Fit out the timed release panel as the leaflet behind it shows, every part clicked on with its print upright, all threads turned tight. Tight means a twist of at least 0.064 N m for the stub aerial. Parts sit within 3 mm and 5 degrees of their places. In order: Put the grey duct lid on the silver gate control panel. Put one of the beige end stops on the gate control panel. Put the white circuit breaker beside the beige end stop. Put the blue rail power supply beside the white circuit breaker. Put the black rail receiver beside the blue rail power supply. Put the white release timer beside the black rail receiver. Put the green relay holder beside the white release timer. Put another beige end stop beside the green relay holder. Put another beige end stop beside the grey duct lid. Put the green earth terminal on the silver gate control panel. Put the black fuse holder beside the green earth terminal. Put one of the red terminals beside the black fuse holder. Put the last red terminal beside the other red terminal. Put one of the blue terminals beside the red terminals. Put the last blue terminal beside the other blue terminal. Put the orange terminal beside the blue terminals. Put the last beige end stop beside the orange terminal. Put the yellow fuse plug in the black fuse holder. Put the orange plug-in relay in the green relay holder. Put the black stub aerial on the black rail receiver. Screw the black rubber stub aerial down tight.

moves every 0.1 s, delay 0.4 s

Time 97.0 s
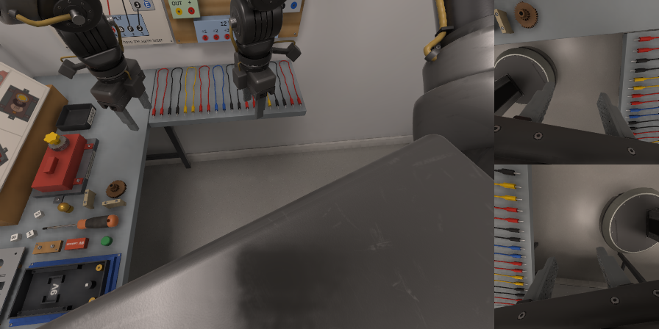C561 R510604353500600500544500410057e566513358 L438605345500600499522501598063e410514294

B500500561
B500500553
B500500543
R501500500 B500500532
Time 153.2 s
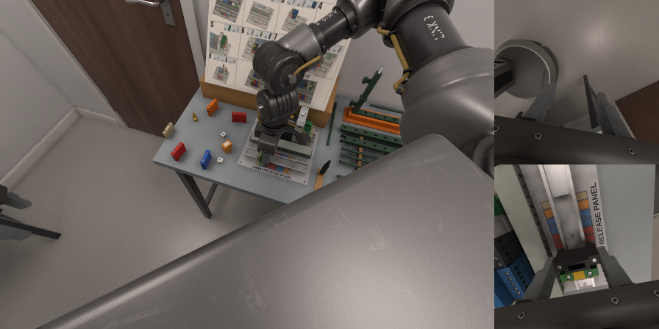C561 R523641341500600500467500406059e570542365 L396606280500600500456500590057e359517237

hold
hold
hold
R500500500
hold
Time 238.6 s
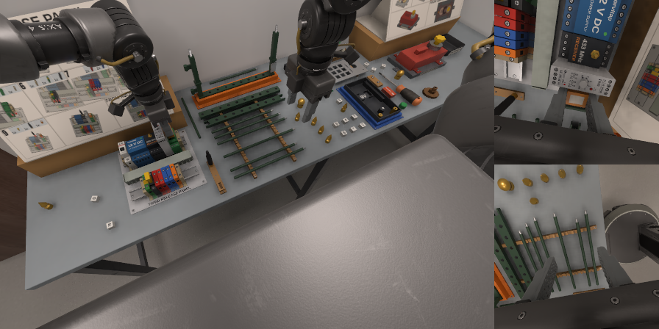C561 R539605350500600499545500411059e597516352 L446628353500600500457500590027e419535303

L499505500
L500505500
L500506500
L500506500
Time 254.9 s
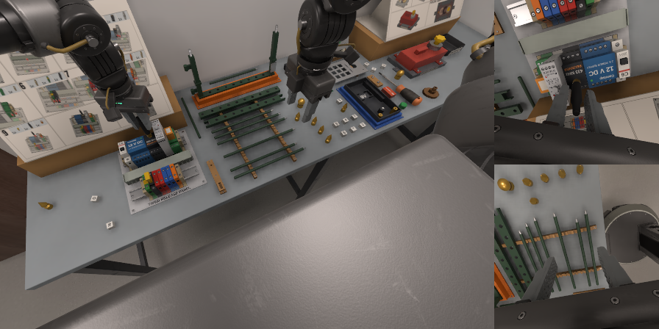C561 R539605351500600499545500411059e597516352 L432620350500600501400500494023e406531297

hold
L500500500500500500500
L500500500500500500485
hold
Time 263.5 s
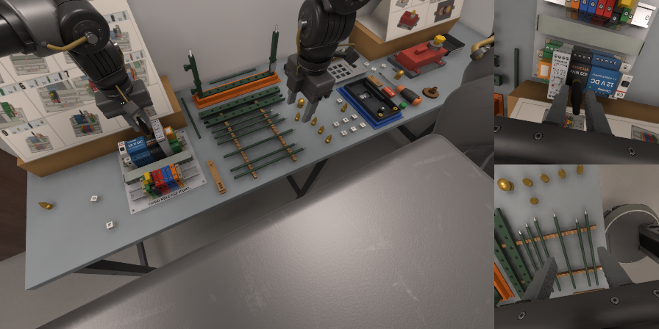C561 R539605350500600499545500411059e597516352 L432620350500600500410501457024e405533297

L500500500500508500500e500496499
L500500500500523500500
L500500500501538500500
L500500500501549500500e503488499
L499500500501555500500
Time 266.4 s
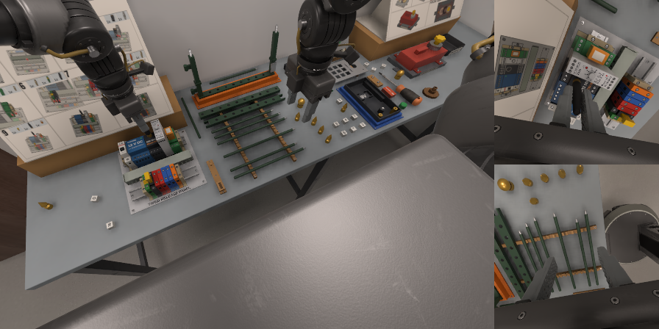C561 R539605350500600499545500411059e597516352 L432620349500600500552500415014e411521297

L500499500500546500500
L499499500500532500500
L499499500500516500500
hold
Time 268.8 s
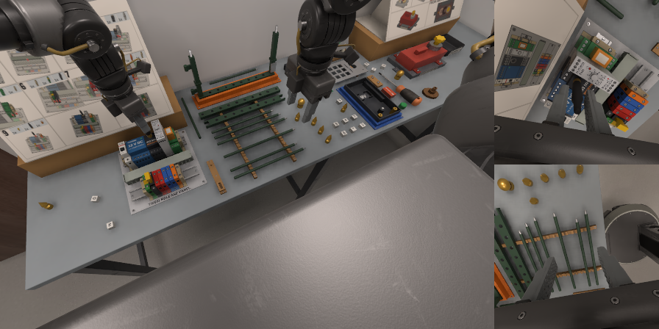C561 R539605351500600499545500411059e597516352 L432620350500600500577500436024e408528297

L501499500500443500500e500500500
L500501499500447500500
L499500500500465500500
hold
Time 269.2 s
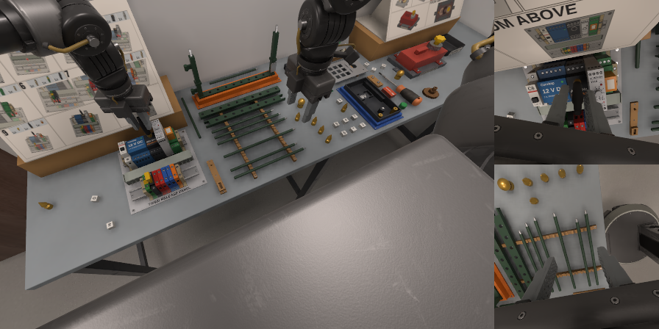C561 R539605351500600499545500411059e597516352 L432620349500600499599500514024e407530297

hold
hold
hold
L500500499500500500494
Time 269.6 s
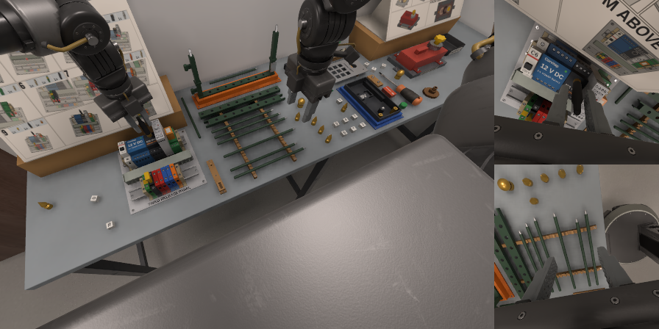C561 R539605351500600499545500411059e597516352 L432619349501600500567500574024e406532297

hold
hold
L500500500500500500494
hold
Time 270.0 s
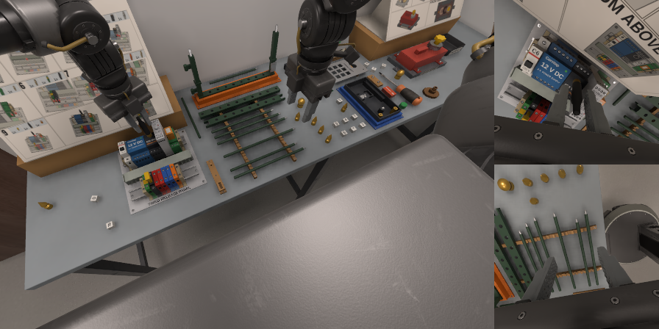C561 R539605351500600499545500411059e597516352 L432619350501600500566500575024e406532297

L500500500500500500495
hold
L500500500500500500495
L500500500500502500500
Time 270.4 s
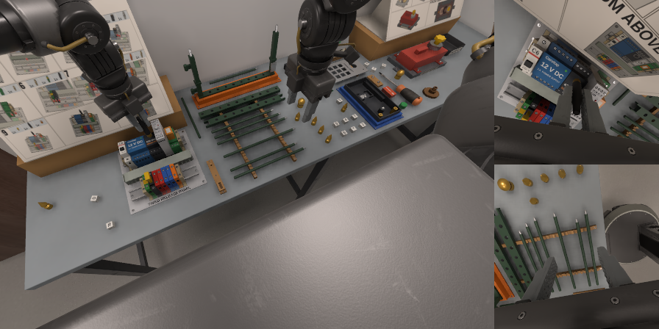C561 R539605350500600499545500411059e597516352 L432619350501600500566500575014e406532297

L500500499500515500500
L500500499500531500500e504490500
L500500500500545500500
L500500500501553500500
L500500500501556500500
L500500500501556500500
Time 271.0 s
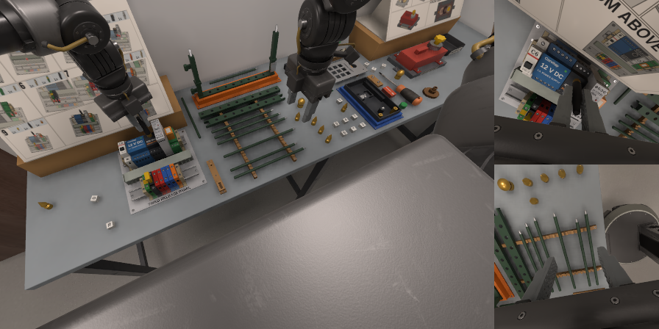C561 R539605351500600499545500411059e597516352 L432619350501600500571499570014e406531297

L499500500501558500500
L499500500501557499500
L500500500501556499500e502491498
L500500500501557499500e501495499
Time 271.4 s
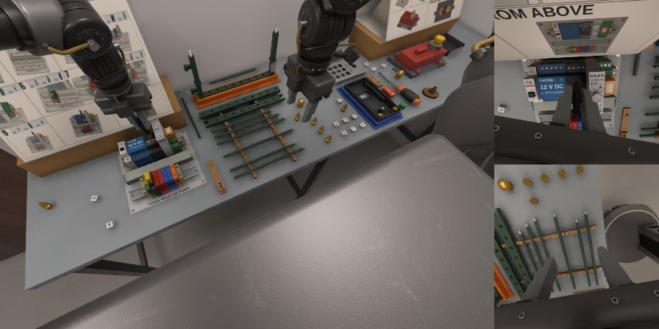C561 R539605351500600499545500411059e597516352 L432620350501600499600500507014e409526297

L500500500501557499500e499498499
L500499500501555499500e497501499
L500499500501549499500e496502499
L500499500501541499500
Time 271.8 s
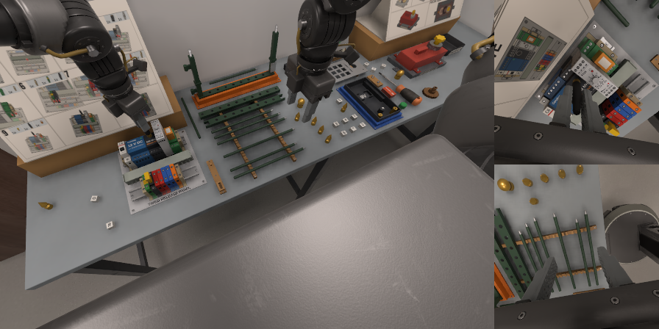C561 R539605351500600499545500411059e597516352 L432620350500600500573499431014e411522297

L500499500501532499500e499498499
L499499500500525500500
L499499500500521500500
L499499500501519500500
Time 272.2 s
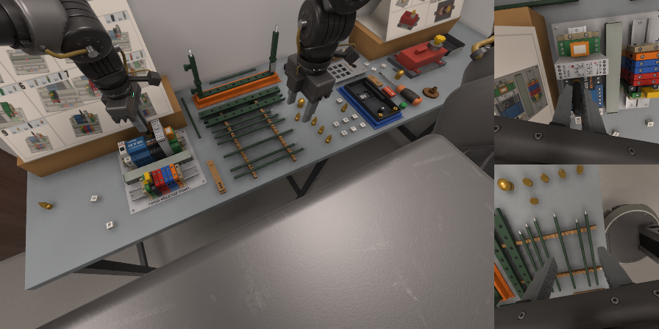C561 R539605350500600499545500411059e597516352 L432620349501600500503500400014e411522297

L500499500501513500500
hold
hold
hold
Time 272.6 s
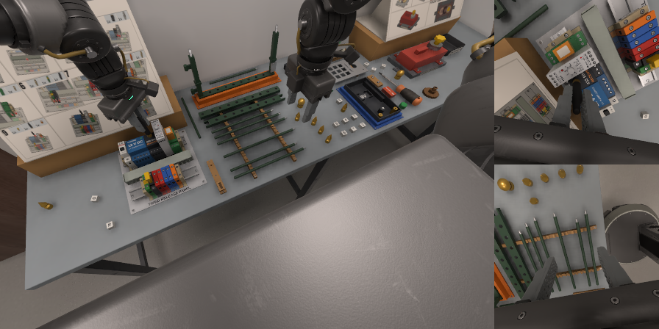C561 R539605350500600499545500411059e597516352 L432620350501600500464500407014e411520297

hold
hold
L501498499
hold
hold
L501498499500500500510
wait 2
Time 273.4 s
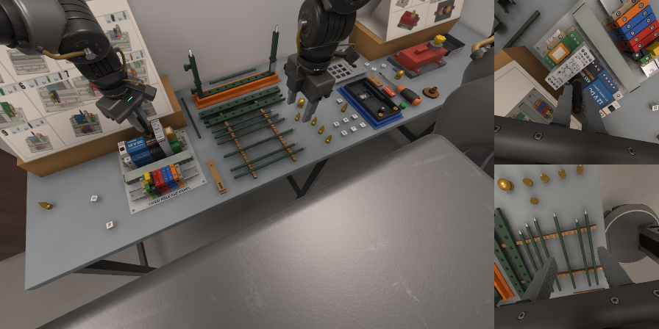C561 R539605350500600499545500411059e597516352 L432620350501600500454501411014e412520297

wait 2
L500499499
L500501500500493500500
L499501500500479500500
L500500500499469500500
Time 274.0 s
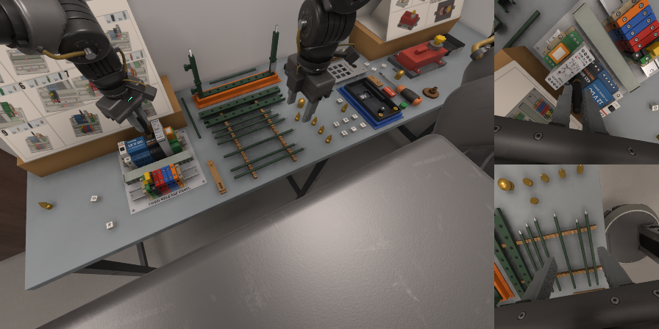C561 R539605350500600499545500411059e597516352 L433619349501600500454501411022e412519297

L500500499499466500500
L500500500500473500500
L500500500500486500500
hold
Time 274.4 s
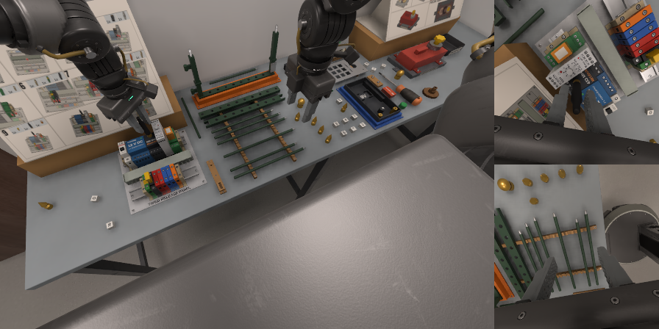C561 R539605350500600499545500411059e597516352 L433619350501600501466501406024e411520297

hold
hold
L500500499500500500494
hold
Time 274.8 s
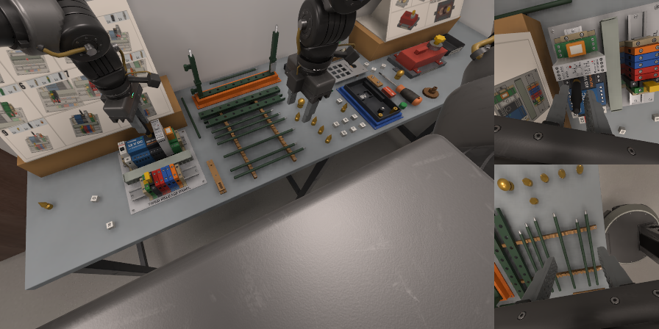C561 R539605351500600499545500411059e597516352 L433619350501600500502500400024e410523297

hold
L500499500500500500494
hold
L500499499500500500495
hold
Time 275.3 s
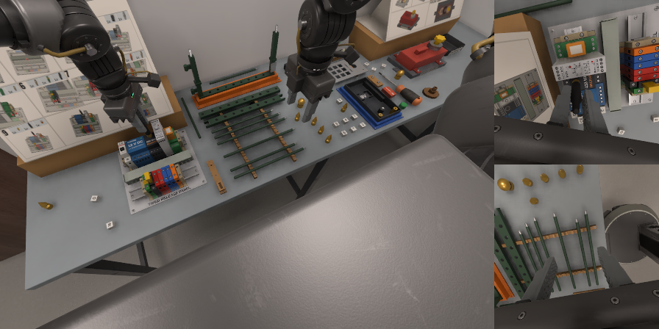C561 R539605351500600499545500411059e597516352 L433619349501600500503500400018e410523297

L500499499500501500495
L500499499500504500500
L500499499500510500500
L500499499500515500500
L500499499500517500500
L500499499500517500500
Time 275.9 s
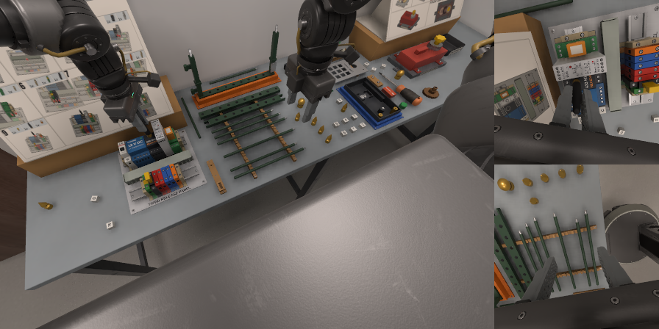C561 R539605350500600499545500411059e597516352 L433619349502600500502500400014e410523297

L501499499500517500500
L501499499500517500500
L501499499501517500500
L500499499501514500500
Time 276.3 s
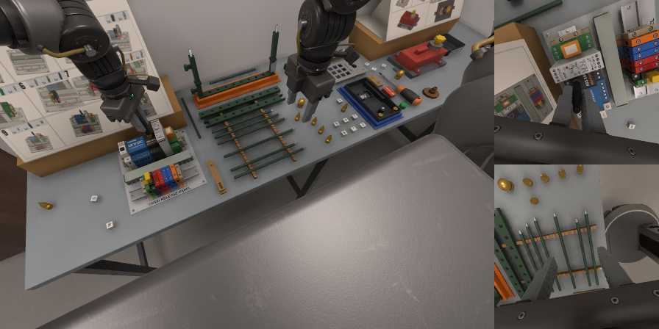C561 R539605350500600499545500411059e597516352 L432619349502600500485500401014e410522297

L500500499500507500500
hold
hold
L500500499500500500516
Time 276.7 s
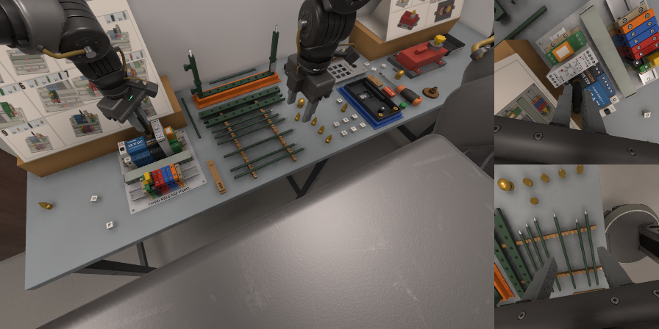C561 R539605350500600499545500411059e597516352 L433619349501600500462501407014e411520296

hold
hold
hold
L500499500
hold
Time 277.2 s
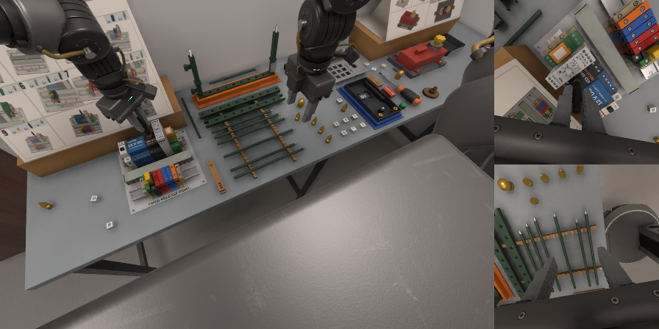C561 R539605350500600499545500411059e597516352 L433619349501600500457501410014e412520297

L500498500
L500491500
L500482500
L499468499
L498458495500499500505
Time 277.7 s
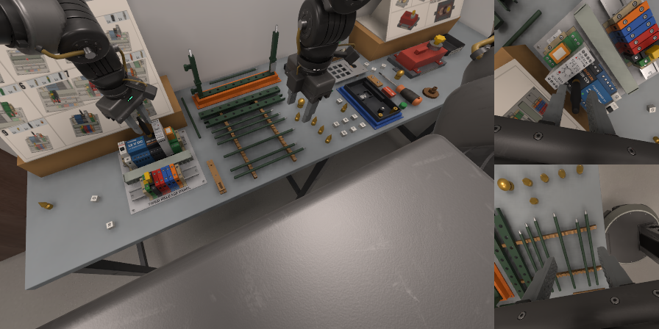C561 R539605351500600499545500411059e597516352 L433619349501600500457501410030e412520297

L493457484500494500500
L487463472500489500511
L480478462499486500500
L477490455499483500506
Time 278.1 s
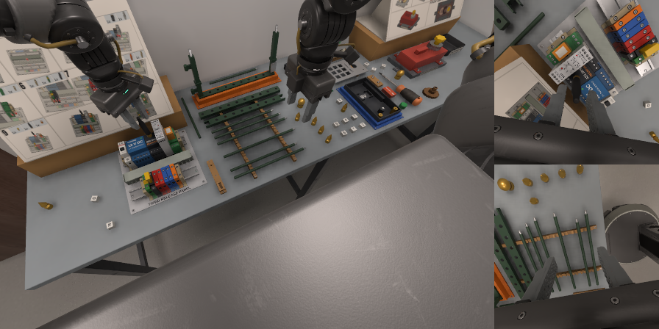C561 R539605350500600499545500411059e597516352 L433612349501600500457501410030e412515295

L476497452499482500500
L476500451499481500507
L477500451499481500500
L477500451499481500506e467496463
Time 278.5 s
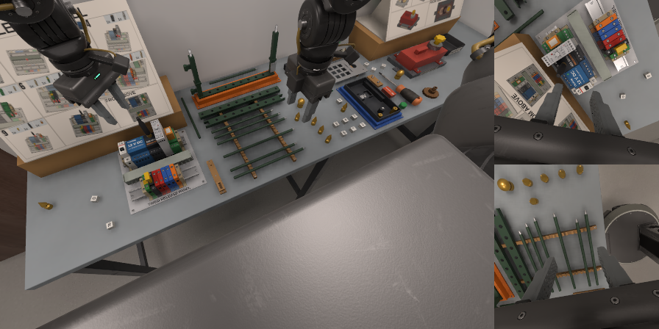C561 R539605351500600499545500411059e597516352 L428597339501600501469501405041e403503285

L477500452499482500500e470496462
L477500452499482501500e471498461
L477500452499482501500e473500460
L478500454499482500500e475501458
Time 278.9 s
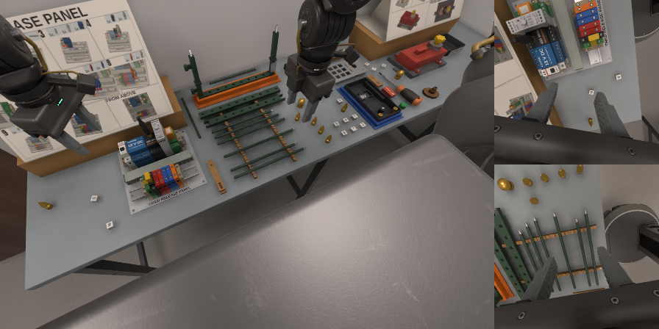C561 R539605350500600499545500411059e597516352 L418597319501600501496501400054e386501271

L480500458500484500500
L484500465499487500500
L487500474499490500500
L492500484499494500500
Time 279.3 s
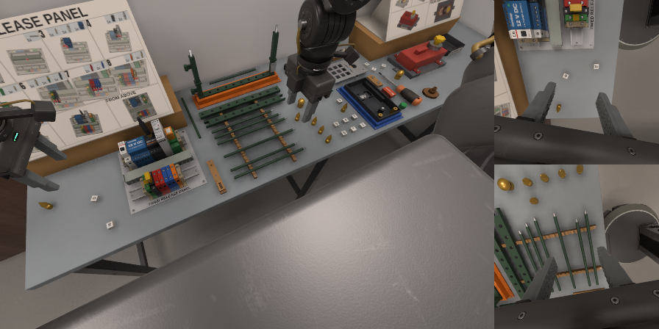C561 R539605351500600499545500411059e597516352 L408597299500600500522500402060e374501254

L496500492500497501500
hold
hold
hold
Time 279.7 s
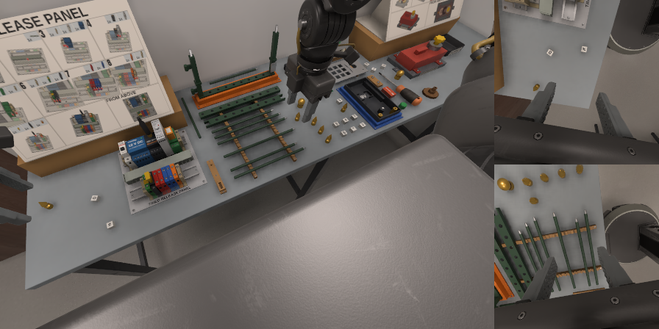C561 R539605351500600499545500411059e597516352 L401597284501600500541500409060e367502240

hold
hold
hold
L499500500
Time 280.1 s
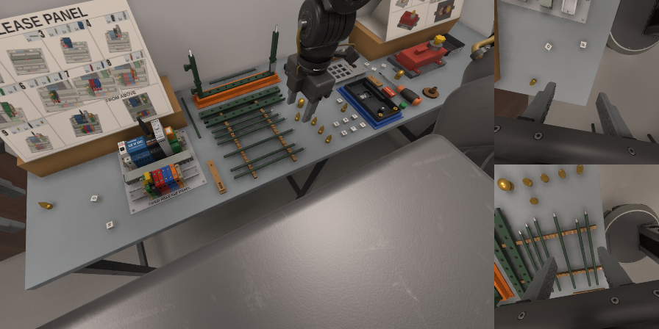C561 R539605351500600499545500411059e597516352 L400597282500600501544501410060e366502237

hold
L500500500
hold
hold
L500500500
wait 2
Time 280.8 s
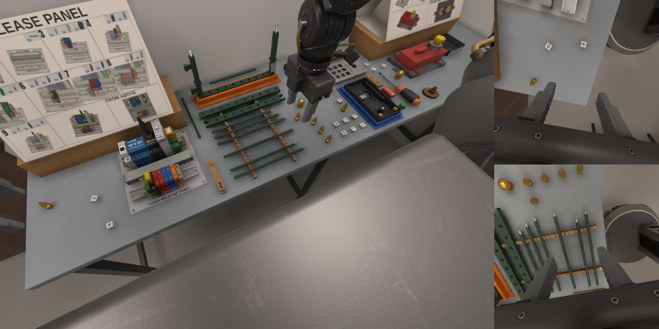C561 R539605351500600499545500411059e597516352 L400597282500600500543500410060e366503237

hold
hold
hold
hold
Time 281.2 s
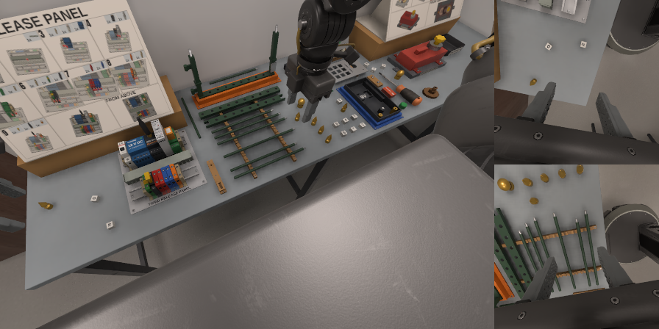C561 R539605351500600499545500411059e597516352 L400597282500600500543500410060e366503237

hold
hold
hold
hold
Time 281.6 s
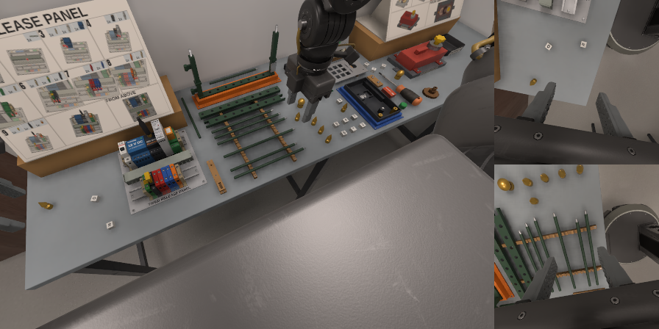C561 R539605351500600499545500411059e597516352 L400597282500600500543500410060e366503237

done
